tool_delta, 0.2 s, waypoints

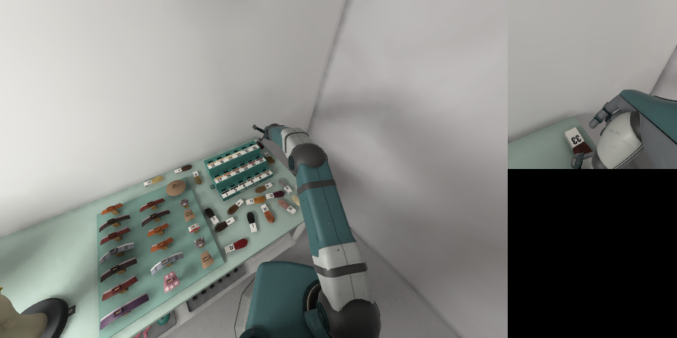R 36 659 786, -46 86 21, 42 0 91, 29, tips 15 17 124, 15 78 125, 6 43 74. Base. Head 13 50. Camera 715, 0 77 64, 100 0 0

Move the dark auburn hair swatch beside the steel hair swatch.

R504513520499503501501t501500500m500500500 B500500500
